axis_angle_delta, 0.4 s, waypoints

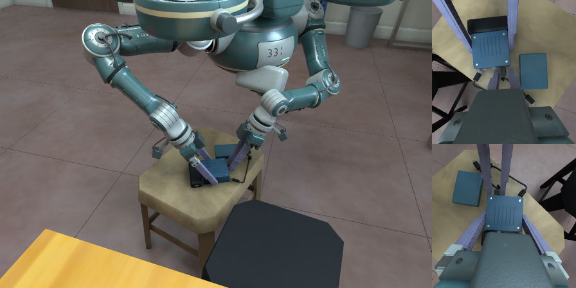R 196 -244 317, 18 47 -86, 93 -36 0, 77. L 198 -173 313, -17 -43 -89, -93 36 1, 20. Camera 765 -554 940, -67 39 -63, 49 87 0

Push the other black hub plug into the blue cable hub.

right position: 0.0 0.0 0.0; rotation: -0.88 -0.08 0.47 0.1; gripper: 6.8
left position: 0.4 0.2 2.0; rotation: -0.23 -0.41 -0.88 1.7; gripper: 2.8
